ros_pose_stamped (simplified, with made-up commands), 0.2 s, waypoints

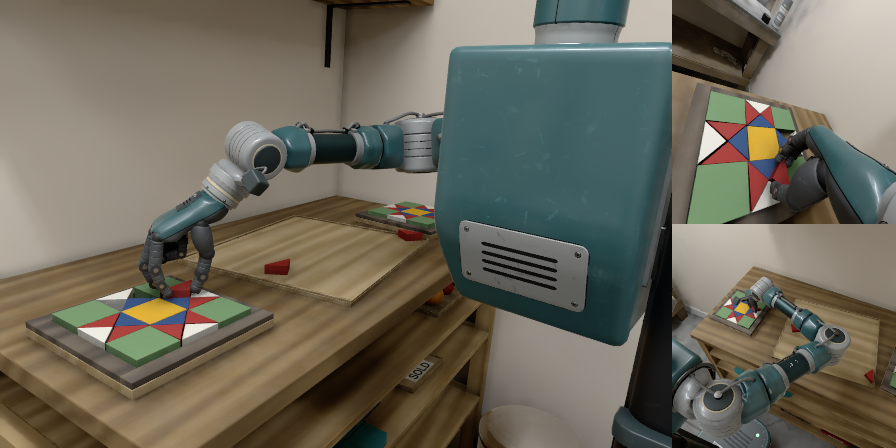R 500 131 48, 3 2 -100, 47 88 3, 25, tips 15 25 125, 25 64 125, 7 67 126, -10 41 61, -21 40 55. Base. Camera -108 494 330, 64 -73 -26, -74 -67 5
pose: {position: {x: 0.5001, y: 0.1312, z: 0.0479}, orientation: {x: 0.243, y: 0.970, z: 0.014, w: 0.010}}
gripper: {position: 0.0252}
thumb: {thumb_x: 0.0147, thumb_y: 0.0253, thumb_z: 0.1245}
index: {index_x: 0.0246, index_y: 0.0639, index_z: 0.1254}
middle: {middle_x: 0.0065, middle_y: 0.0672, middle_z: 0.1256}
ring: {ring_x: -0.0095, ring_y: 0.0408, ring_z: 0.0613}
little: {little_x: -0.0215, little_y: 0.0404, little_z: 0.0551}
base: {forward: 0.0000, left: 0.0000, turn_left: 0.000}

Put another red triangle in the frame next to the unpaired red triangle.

pose: {position: {x: 0.5004, y: 0.1312, z: 0.0483}, orientation: {x: 0.243, y: 0.970, z: 0.014, w: 0.011}}
gripper: {position: 0.0108}
thumb: {thumb_x: 0.0142, thumb_y: 0.0278, thumb_z: 0.1240}
index: {index_x: 0.0240, index_y: 0.0622, index_z: 0.1250}
middle: {middle_x: 0.0065, middle_y: 0.0652, middle_z: 0.1251}
ring: {ring_x: -0.0096, ring_y: 0.0410, ring_z: 0.0611}
little: {little_x: -0.0211, little_y: 0.0396, little_z: 0.0556}
base: {forward: -0.0001, left: 0.0000, turn_left: 0.000}
